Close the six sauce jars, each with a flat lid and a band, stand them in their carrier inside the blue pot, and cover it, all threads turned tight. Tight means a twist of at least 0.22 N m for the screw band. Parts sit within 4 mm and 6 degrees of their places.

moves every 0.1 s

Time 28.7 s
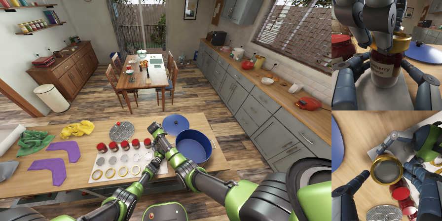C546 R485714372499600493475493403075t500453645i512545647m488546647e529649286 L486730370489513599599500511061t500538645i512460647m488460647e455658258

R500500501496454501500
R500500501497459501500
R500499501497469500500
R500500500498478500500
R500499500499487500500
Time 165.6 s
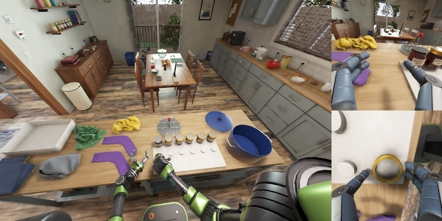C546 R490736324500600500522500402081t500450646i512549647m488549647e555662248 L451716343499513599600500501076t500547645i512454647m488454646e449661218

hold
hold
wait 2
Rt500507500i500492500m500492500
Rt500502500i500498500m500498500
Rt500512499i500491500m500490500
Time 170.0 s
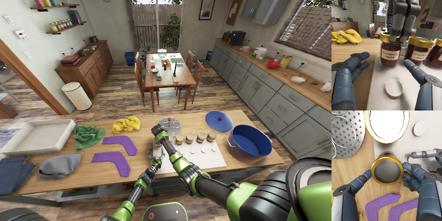C546 R484714372500600500521500402065t500460645i512542646m488541646e534652282 L483727355497512599600500503076t500547645i512454647m488454646e447662235

R500502500500512500500 L515512549499494500500
R500501499500522500500 L503507542499494500500
R500501499500531500500 L498503534499495500500
R501501498500540500500 L498501520
R501502498501545500500t500512499
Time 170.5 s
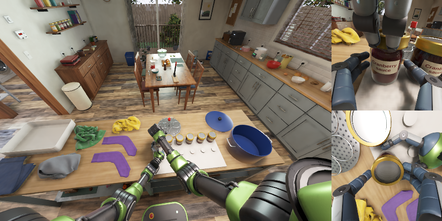C546 R484715372500600499484499401065t500460645i512542646m488541646e530651283 L485730369490513599599500510076t500547645i512454647m488454646e454658257

R500501499501544500500 L499500502
R500501499501539499500
R500501499500530499500
R501501499500521499500
R501501499500513500500
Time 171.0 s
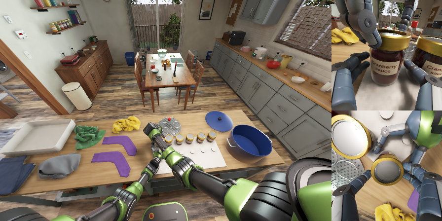C546 R484715372500600500444500417065t500459645i512542646m488541646e525646289 L484730370490513599599500510076t500547645i512454647m488454646e455658259

hold
hold
hold
hold
R501501499500499500500t500506500i500495500m500495500 Lt500491500i500509500m500509500
R501501499500497500500t500501500i500500501m500500501 Lt500487500i500512500m500512500
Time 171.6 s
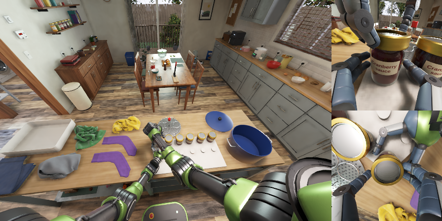C546 R484715372500600500440500420065t500459645i512542646m488541646e524646289 L484730370490513599599500510073t500545645i512456647m488455646e454658259

R501501499500496500500t500499500i500502500m500502500 Lt500488500i500512500m500512500
R500501499500495500500t500497500i500503500m500503500 Lt500496500i500503500m500503500
R500500499500491500500t500496500i500504500m500504500 Lt500484498i500511499m500511499
R500500499499485501500i500503500m500503500 Lt500473493i500520496m500519496
R500499499498475501500t500497500i500501500 Lt500469492i500523496m500523496
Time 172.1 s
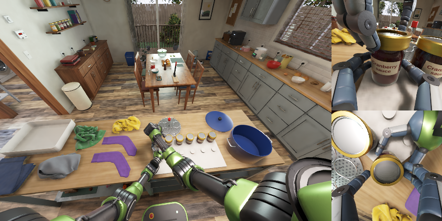C546 R484715372500600499451499413074t500454645i512546647m488545647e525647288 L485730370490513599599500510062t500539645i512460647m488460646e455658258

R501500499496466502500 Lt500469491i500525495m500525495
R500499499495457502500 Li500526495
R500499500494452502500
R500499500494453501500 Lt500470492
R500499501495459500500
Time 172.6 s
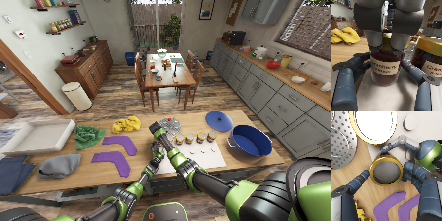C546 R484715372500600491503491400075t500453645i512546647m488546647e530649286 L484730370490513599599500510061t500539645i512460647m488460646e454658258

R500499501497469500500
R500499500498478500500
R501500499499487500500
hold
R500499499
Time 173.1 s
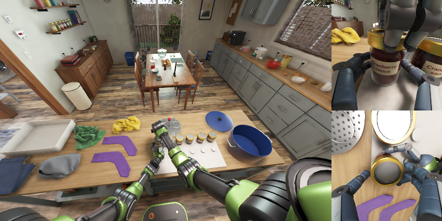C546 R484715372504599489534488407075t500453645i512546647m488546647e531649287 L484730370490513599599500510061t500539645i512460647m488460646e454658258

R500499499
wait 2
Rt500506500i500495500m500495500
hold
Rt500506500i500495500m500495500
Rt500501500i500499500m500499500
Rt500512499i500491499m500491499
Rt500523496i500483498m500482498
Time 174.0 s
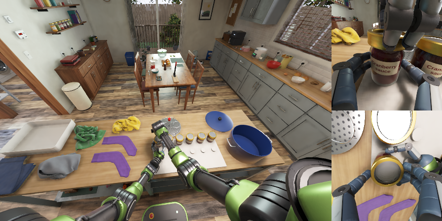C546 R484715372504599489534488407066t500459645i512542647m488542646e531649288 L484730370490513599599500510061t500539645i512460647m488460646e454658258

Rt500530493i500477496m500476496
Rt500526494i500480497m500478497
R500499499500504500500t500524495m500479497
R500499498500512500500t500520497i500483498m500482498
R501499498500524500500t500518497i500485498m500484498
R501499498500537500500t500516498i500486499m500485499
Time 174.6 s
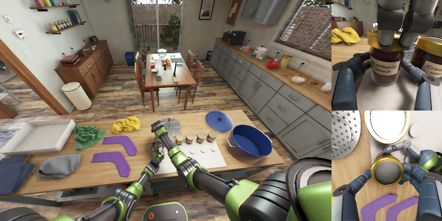C546 R484715372502599488519488402064t500460645i512541647m488542647e531649287 L484730369490513599599500510061t500539645i512460647m488460646e454658258

R501500498500550500500t500516498i500487499m500486499
R501500498500562499500t500515498
R501500498500570499500i500488499
R501500498500575499500t500516498
R501500499500576499500
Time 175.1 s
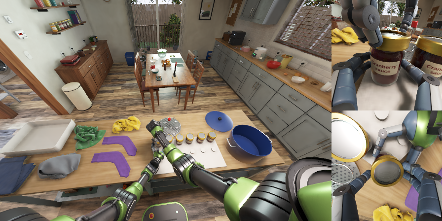C546 R484716372492599490435487425065t500459645i512541647m488541647e525645292 L484730369490513599599500510061t500538645i512460647m488460646e454658258

R500500499500577499500
R500500499500576499500
R500500498500576499500 L501499500
R500500498500576499500
R500500498500577500500
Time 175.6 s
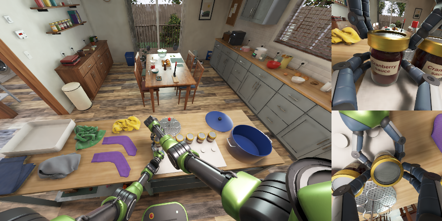C546 R484716372488599502401488510065t500459645i512540647m488541647e519633303 L484730370490513599599500510061t500538645i512460647m488460647e454658259

R500500498500577500500
R500500498499577500500
R500500498499576500500
R500500498499576501500
R500500498500576501500i500490499m500489499
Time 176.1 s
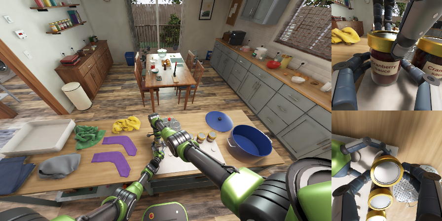C546 R484716372497599512462488592065t500458645i512540647m488541647e518623313 L484730370490513599599500510061t500538645i512460647m488460647e455658259

R500500498500577501500t500516498
R500500499500577501500
R500500499500577501500
R500500499500577501500
R500500499501577501500
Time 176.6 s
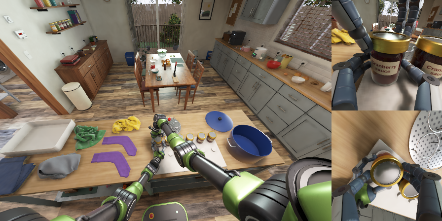C546 R484716372510599508570487570065t500459645i512540647m488541647e526635305 L485730370490513599599500510061t500539645i512460647m488460647e454658258

R500500500501576501500
R500500500501576501500
R500500500501576501500
R500500500501575501500
R500500500501569501500
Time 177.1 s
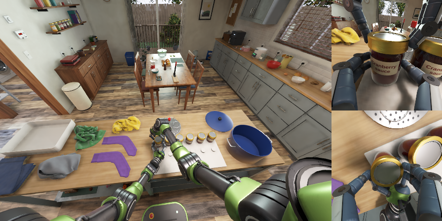C546 R484717372512599495595487473065t500459645i512540647m488541647e532645294 L485730369490513599600500510061t500538645i512460647m488460647e454658258

R500500500502560500500
R500500500502547500500
R500500499501535500500t500517498m500487498
R500500499501523500500
R499500497500513500500i500489499m500485498 Lt500472493i500528494m500527494
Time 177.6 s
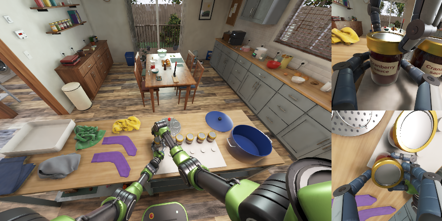C546 R484717373508599491567488426064t500460645i512540647m488542647e532648289 L485730369491513599600500509061t500537644i512459647m488459647e454658258

Rt500515498
R499500497i500490499m500486498
Rt500514498i500491499m500487498
hold
Rt500510499i500493499m500490499 Lt500479496i500521496m500521496
Rt500503500i500498500m500497500 L500499499t500493499i500507499m500507499
R499498498t500499500i500501500m500501500 L500499498t500501500i500499500m500499500
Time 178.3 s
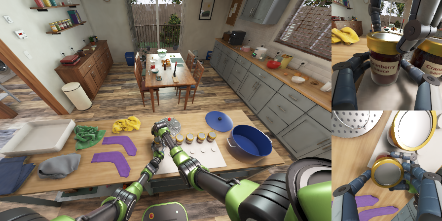C546 R484717373507599491565489425065t500459645i512540647m488542647e532649288 L485730369491513599600500509062t500538644i512459647m488459647e454658258

R500496498t500498500i500502500m500502500 Lt500502500i500498500m500498500
R500493498t500497500i500503500m500503500 L500499497t500503500i500497500m500497500
R500488498t500496500i500504500m500504500 L501496489501501500500t500503500i500496500m500496500
R500483499500501500500t500494500i500506500m500506500 L502493477501503500500t500507501i500496500m500495500
R504477499500503500500m500503500 L502487459501506500500i500499500m500498500
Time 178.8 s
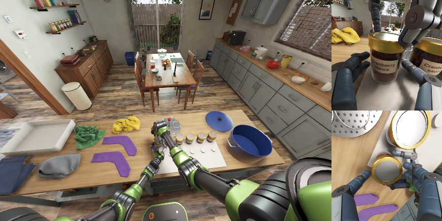C546 R484715372508599491564488424073t500455645i512544647m488546647e532649288 L485730368491513599600500509070t500542644i512455647m488455647e453659254

R510474500501504500500i500503500m500501500 L499481446501507500500
R528475501501507500500 L486468448504503499500
R546479503502509500500 L472455459508498498500
R564486505501511500500 L460445474512493497500
R574493507502512501500 L454441483513491496500
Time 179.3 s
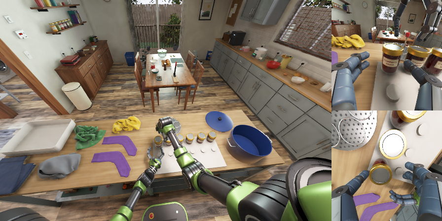C546 R494705374507599492557489419080t500451645i512548647m488549647e538652285 L480719350495509599600498505076t500547645i512454647m488453647e444662226

R580498508501512501500 L452438486514489497500
R582500508502512501500 L452437485514489497500
R582499507502511500500 L454438482514489498500
R581499506502511500500 L457441481513489498500
R581499506502511500500 L465451483511491499500
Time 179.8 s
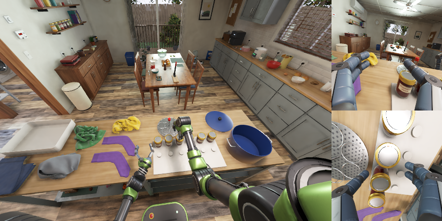C546 R526704377504600493543492410080t500451645i512548647m488549647e549655280 L461694343481492598598492518076t500547645i512454647m488453647e442659209

R581499507502512500500 L474462487508493499500
R581499508502512500500 L485477492505496499500
R581499508502512500500
R581500507502512500500
R581499507502512500500
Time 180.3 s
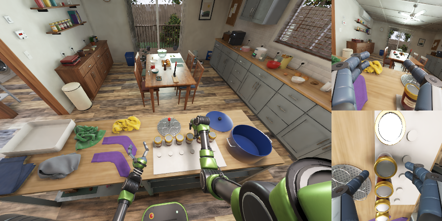C546 R559704381502600495528495404080t500451645i512548647m488549647e558655281 L452681339474484595596489525076t500547645i512454647m488453647e443657203

R580499506502512500500
R580499506502511500500
R577500506502511500500
R571502506502510499500
R556506505502509500500
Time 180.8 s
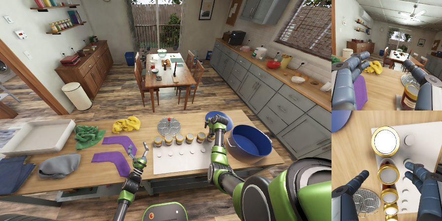C546 R594705385500600498510498401080t500451645i512548647m488549647e568652287 L452681339474484595596489525076t500547645i512454647m488453647e443657203

R539510503501507499500
R521510500501505500500
R509506500
R502503499
hold
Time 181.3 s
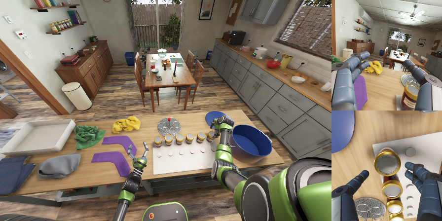C546 R604708386500600499503499400080t500451645i512548647m488549647e572650289 L452681339474483595596489525076t500547645i512454647m488453647e443657203

hold
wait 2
L499500499
R498499498 L498500499
hold
R498499498
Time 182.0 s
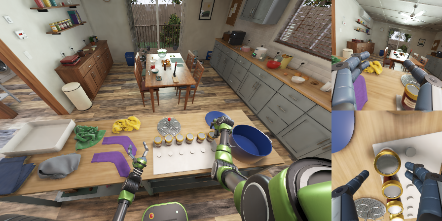C546 R604708386500600499503499400080t500451645i512548647m488549647e572650289 L452682339474483595596489525076t500547645i512454647m488453647e443657203

hold
hold
R501507499
R502515499
R503522498
R502523498
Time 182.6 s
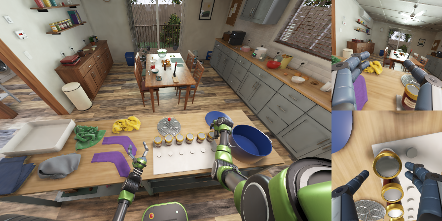C546 R605711386500600499503499400080t500451645i512548647m488549647e573650289 L452682339474483595596489525076t500547645i512454647m488453647e443657203

R502516498
R501508499
R500502499
hold
hold
Rt500505501i500496500m500496500
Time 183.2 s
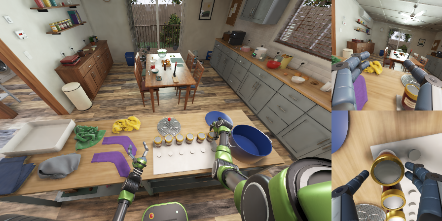C546 R605717386500600499503499400080t500451645i512548647m488549647e573650289 L452682339474483595596489525076t500547645i512454647m488453647e443657203

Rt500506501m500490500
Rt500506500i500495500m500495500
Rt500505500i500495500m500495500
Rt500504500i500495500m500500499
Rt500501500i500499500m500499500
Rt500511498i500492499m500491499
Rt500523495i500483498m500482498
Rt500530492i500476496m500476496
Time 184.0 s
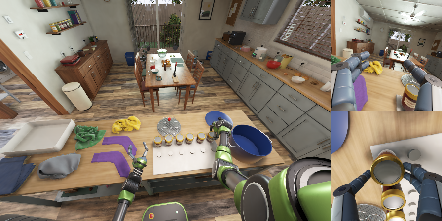C546 R605717386500600499503499400064t500460645i512542647m488542646e573650289 L452682339474484595596489525076t500547645i512454647m488453647e443657203

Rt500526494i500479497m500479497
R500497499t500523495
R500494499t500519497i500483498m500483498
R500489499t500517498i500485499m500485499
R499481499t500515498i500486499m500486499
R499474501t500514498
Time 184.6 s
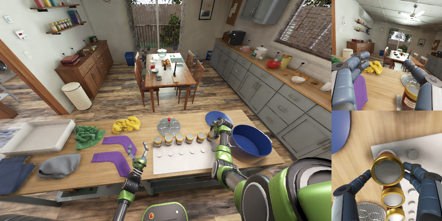C546 R605714385500600499503499400064t500460645i512542647m488541647e573650289 L452682339474484595596489525076t500547645i512454647m488453647e443657203

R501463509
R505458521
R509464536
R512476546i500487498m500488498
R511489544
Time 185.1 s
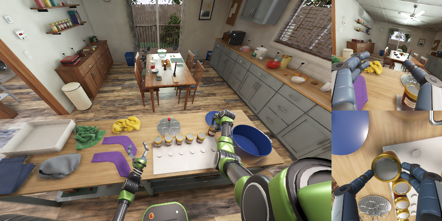C546 R608702398500600499503499400049t500468644i512535646m488534646e576644298 L452682339474483595596489525076t500547645i512454647m488453647e443657203

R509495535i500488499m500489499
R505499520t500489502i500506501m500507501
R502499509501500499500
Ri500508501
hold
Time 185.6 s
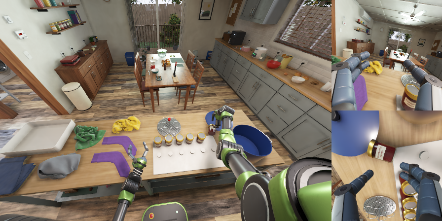C546 R610701405500600499503499400058t500461645i512537647m488537646e579635308 L452682339474483595596489525076t500547645i512454647m488453647e443657203

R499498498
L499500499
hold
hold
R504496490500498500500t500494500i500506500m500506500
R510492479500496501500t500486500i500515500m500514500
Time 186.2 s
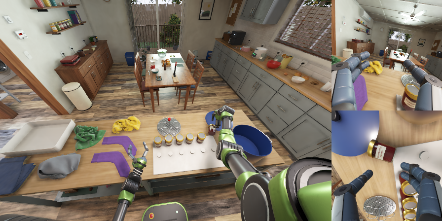C546 R610701404500600499504499400063t500459646i512539647m488539646e579636307 L452682339474484595596489525076t500547645i512454647m488453647e443657203

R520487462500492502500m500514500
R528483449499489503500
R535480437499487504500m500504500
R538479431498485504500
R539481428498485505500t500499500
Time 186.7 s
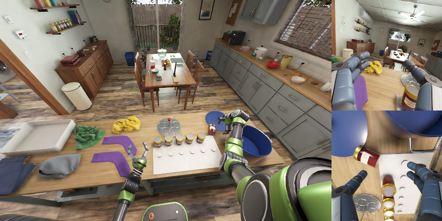C546 R622695385497600498518499402089t500447646i512553647m488553646e583644294 L452682339474483595596489525076t500547645i512454647m488453647e443657203

R540485427498484505500
R541490426498484505500
R541495425498484505500
R541499425498484505500
R541501425498485505500
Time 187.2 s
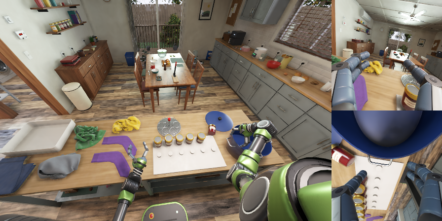C546 R639691355491599495540499408090t500446646i512553647m488553646e590648282 L452682339474483595596489525076t500547645i512454647m488453647e443657203

R540504428498485504500
R537506433498486504500
R530507445499488503500
R522506459499491503500
R512504475
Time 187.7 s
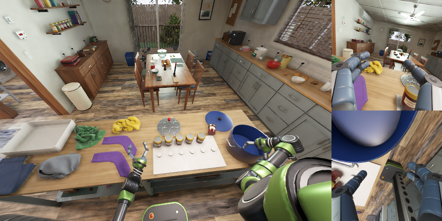C546 R653694331487599492556501417090t500446646i512553647m488553646e598647274 L451682340474483595596489525076t500547645i512454647m488453647e443657204

hold
hold
hold
hold
B500498503
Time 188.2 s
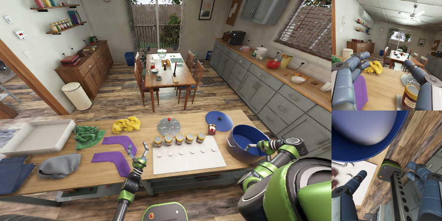C546 R655694328486599491558500418090t500446646i512553647m488553646e599646274 L452682340474483595596489525076t500547645i512454647m488453647e443657204

B499493512
B499485526
B498476540
B498468552
B498462562
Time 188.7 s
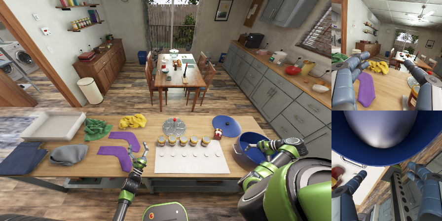C546 R655694328487599491558500418090t500446646i512553647m488553646e600646272 L452682340474483595596489525076t500547645i512454647m488453647e442657205

B498458569
B498455575
B498453578
B498453579
B498455576
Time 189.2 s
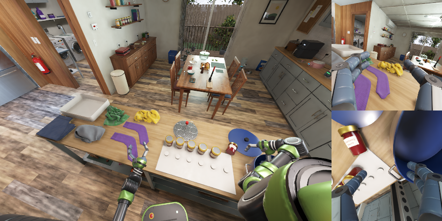C546 R655694328486599491558500418090t500446646i512553647m488553646e598646271 L451682340474483595596489525076t500547645i512454647m488453647e440657206

B498458570
B498462562
B498468553
B499475542
B499484528
